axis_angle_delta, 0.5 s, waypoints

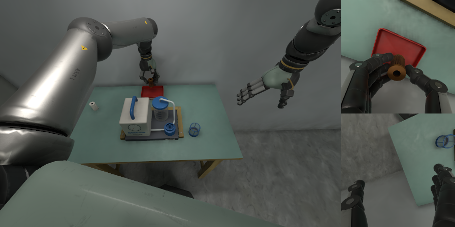R 534 -236 259, 0 0 -100, 0 100 0, 126, tips 0 -75 145, 23 74 147, 0 74 147, -23 74 147. L 707 299 121, -1 -1 -100, -57 82 -1, 26, tips 0 21 144, 23 -18 146, 0 -22 147, -23 -18 146. Base. Camera 128 19 617, 58 15 -80, 25 -97 0

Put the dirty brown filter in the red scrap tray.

right position: 0.0 0.0 0.0; rotation: 0.99 0.12 0.10 0.1; index: 0.0 0.0 0.0; middle: 0.0 0.0 0.0; ring: 0.0 0.0 0.0
left position: 1.6 0.9 -3.7; rotation: 0.36 -0.93 -0.02 0.5; gripper: 1.1; thumb: 0.0 -0.3 -0.1; index: 0.0 0.0 0.0; middle: 0.0 0.7 -0.2; ring: 0.0 0.1 0.0
base: 0.0 0.0 0.0
